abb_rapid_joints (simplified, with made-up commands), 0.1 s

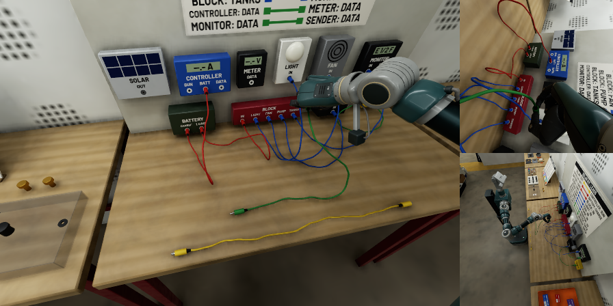R joints 75 83 -63 112 78 -46 -45, 574 -345 212, 65 -36 -67, 48 88 -1, 3, tips 18 34 106, 20 58 108, 7 45 62, -10 43 56, -22 42 51. Torso joints 656. Base. Head -12 45. Camera 132 -22 520, 69 -14 -71, -21 -98 0
MoveAbsJ [74.6,82.6,-62.5,111.9,77.6,-46.4,-44.8], v10, fine, tool0;
g_MoveTo 2.6;
Set_thumb [18.1,34.0,106.0];
Set_index [19.8,58.2,108.0];
Set_middle [6.6,45.0,62.2];
Set_ring [-9.8,42.6,55.7];
Set_little [-22.1,41.8,50.7];
Set_torso [656.5];
Set_base [0.0,0.0,0.0];
Set_head [-12.0,44.9];

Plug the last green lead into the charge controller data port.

MoveAbsJ [77.8,75.7,-64.6,108.8,81.4,-47.4,-50.5], v400, fine, tool0;
g_MoveTo 0.0;
Set_thumb [18.4,41.8,102.1];
Set_index [20.7,49.3,102.9];
Set_middle [6.6,44.5,61.8];
Set_ring [-9.9,42.4,55.9];
Set_little [-21.5,41.1,50.9];
Set_torso [657.7];
